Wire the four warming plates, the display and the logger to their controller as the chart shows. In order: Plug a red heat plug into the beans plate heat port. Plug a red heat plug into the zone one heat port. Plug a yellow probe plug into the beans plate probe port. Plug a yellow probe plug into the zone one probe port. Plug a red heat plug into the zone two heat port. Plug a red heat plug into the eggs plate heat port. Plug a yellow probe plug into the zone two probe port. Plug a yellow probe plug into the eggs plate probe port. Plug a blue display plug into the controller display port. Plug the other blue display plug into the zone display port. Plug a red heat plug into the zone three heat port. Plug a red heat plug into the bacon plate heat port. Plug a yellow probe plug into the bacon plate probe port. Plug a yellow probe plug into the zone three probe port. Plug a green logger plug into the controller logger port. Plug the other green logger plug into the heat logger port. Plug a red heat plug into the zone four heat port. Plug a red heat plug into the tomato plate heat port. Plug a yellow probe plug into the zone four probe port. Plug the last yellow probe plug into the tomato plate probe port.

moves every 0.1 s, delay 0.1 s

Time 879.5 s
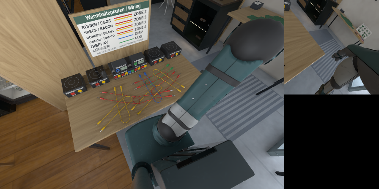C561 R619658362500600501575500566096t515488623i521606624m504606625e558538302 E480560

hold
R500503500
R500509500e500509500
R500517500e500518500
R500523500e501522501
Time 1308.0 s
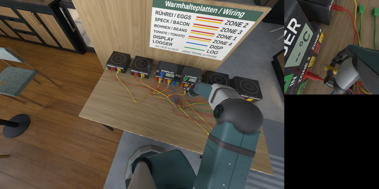C562 R583686355460569560570566471002t518534606i519557608m506545562e561570268 E575562

R491494476501497499500
R487495473502493497500
R480497474504485493500t501510495i501491494m500500501
R474499476507477489500t501511494i501489493
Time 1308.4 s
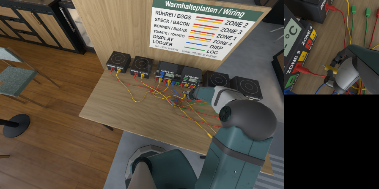C562 R579684346459569560573564475002t518534606i519557608m506545562e560564264 E575562

R470500477508474487500t502513493i502488492
R468500477508473485500t502515492i503487492
R469499477508473484500t501517491i503485491
R468500477507473484500t502518490i504484490
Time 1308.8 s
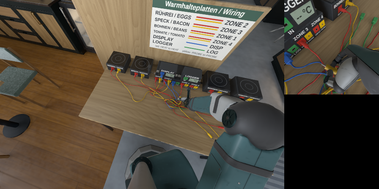C562 R566684334452572549587546518001t519535606i518557607m506545563e554556260 E575562

R467503477507474483500i504484489
R467505478508474483500
R469508479508476483500
R470510480507478484500
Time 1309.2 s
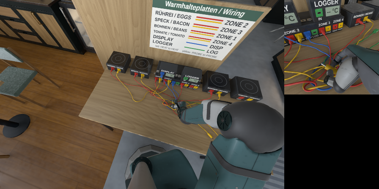C562 R554685324454579540583523552001t519535606i518557607m506545563e550555260 E575562

R476511486506483488500
R482511492504488492500
R487512498502493496500t501516491i503485491
R490512502501496499500t500512494i502488494m500500499
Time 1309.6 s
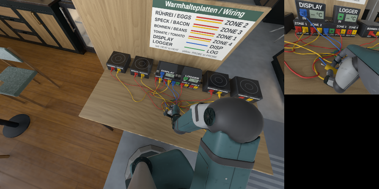C562 R544691318460585535567501574001t519535606i518557607m506545563e546561266 E575562

R492512504501498500500t500508496i501492496
R494511504500499500500
R497507502t501509496
R498503501500500500500t501510496i502490495m500500501
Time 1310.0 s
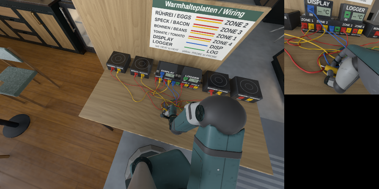C562 R541695319460585534565500576002t517535606i518558608m506545562e545565269 E575562

Rt501511495i502488494
Rt502513494i503487493
Rt502515493i503485492
Rt502516492i503484491
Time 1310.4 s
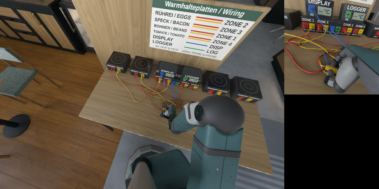C562 R541695319460585534565500576001t518535605i518558608m506545563e544565269 E575562

Rt502517491i504483490
Rt502518490i503482489
R500500501
R501492501
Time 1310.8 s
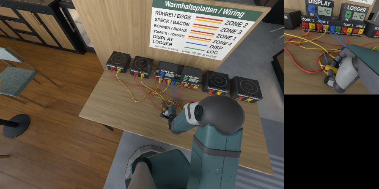C562 R540695319460585534565500576001t518535606i519558608m506545563e544564268 E575562

R502483502500502501500
R505476503499504503500t502516491i503484490
R510473506497507506500t501512494i501488493m500500499
R519470513496513510500t501509496i501491496
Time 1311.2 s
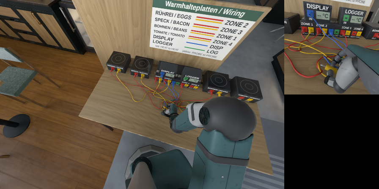C562 R542688320459584535567502574001t518535606i519557608m506545563e545559264 E575562

R527467519495519514500
R532470522493523517500t501510495i502490495
R535476524493525518500t501512494i502488493m500500501
R537487525493527517500t502514492i503486491
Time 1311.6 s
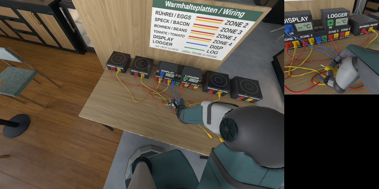C562 R552675328453578541582522553002t518535606i518557608m506545562e548549254 E575562

R538496525493527517500t502516491i503485490
R538500525493527517500t502518489i504484489
R538500525493528516500t502519489i504483489
R537502524494527515500i503483489
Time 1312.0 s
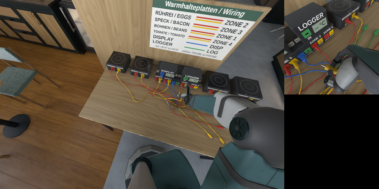C562 R567671340452570553586549513001t518535606i519557608m506545563e553551255 E575562

R533507523494524512500
R525514520496517508500
R517521516498510505500
R511525513499505502500
